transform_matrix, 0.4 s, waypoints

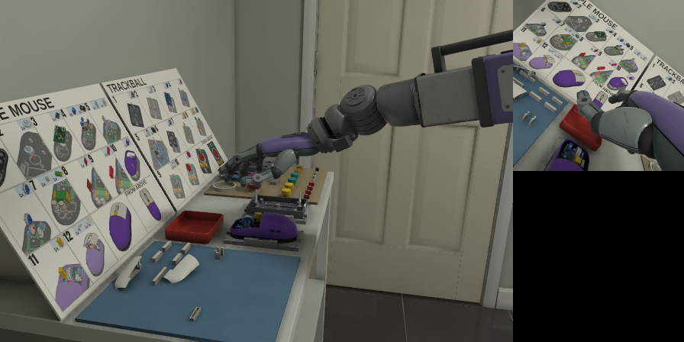R 728 26 88, 29 16 -94, 91 27 32, 30, tips 68 78 91, 22 128 104, 5 118 119, -17 97 118, -30 68 102. Base. Camera 338 726 371, 48 -83 -29, -87 -50 1
matrix: -0.312 0.906 0.287 0.728 0.948 0.274 0.164 0.026 0.070 0.323 -0.944 0.088; gripper: 0.030; thumb: 0.068 0.078 0.091; index: 0.022 0.128 0.104; middle: 0.005 0.118 0.119; ring: -0.017 0.097 0.118; little: -0.030 0.068 0.102
base: 0.000 0.000 0.000

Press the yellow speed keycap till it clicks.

matrix: -0.311 0.906 0.287 0.728 0.948 0.274 0.164 0.026 0.070 0.323 -0.944 0.088; gripper: 0.013; thumb: 0.058 0.094 0.080; index: 0.021 0.115 0.114; middle: 0.004 0.125 0.117; ring: -0.017 0.133 0.102; little: -0.041 0.114 0.087
